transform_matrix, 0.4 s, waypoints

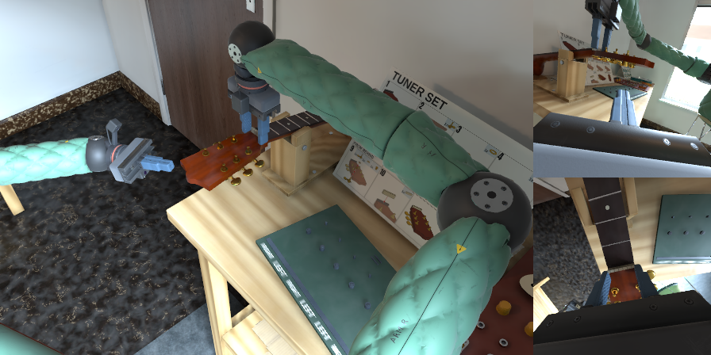R 789 108 1027, 0 0 -100, -36 -93 0, 43. L 693 284 934, 6 -98 19, -100 -6 0, 0. Base. Camera 73 -295 1719, 62 33 -71, 46 -89 -1
right matrix: 0.932 -0.363 -0.001 0.789 -0.363 -0.932 -0.002 0.108 -0.001 0.003 -1.000 1.027; gripper: 0.043
left matrix: -0.010 -0.998 0.055 0.693 0.185 -0.056 -0.981 0.284 0.983 0.000 0.185 0.934; gripper: 0.000
base: 0.000 0.000 0.000

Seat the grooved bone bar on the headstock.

right matrix: 0.932 -0.363 -0.001 0.790 -0.363 -0.932 -0.002 0.107 0.000 0.002 -1.000 1.024; gripper: 0.033
left matrix: -0.011 -0.998 0.055 0.693 0.184 -0.056 -0.981 0.284 0.983 0.000 0.185 0.934
